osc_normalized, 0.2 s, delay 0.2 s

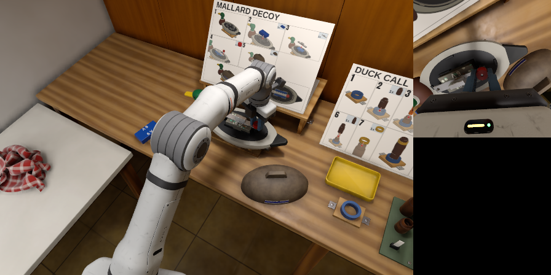R 661 -240 118, 0 0 -100, -64 -77 0, 23. Base. Camera 27 -263 900, 57 19 -80, 20 -98 -9

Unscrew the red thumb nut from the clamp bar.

[0.002, -0.001, 0.000, 0.005, 0.000, 0.005, 0.31, 0.000, 0.000, 0.000]
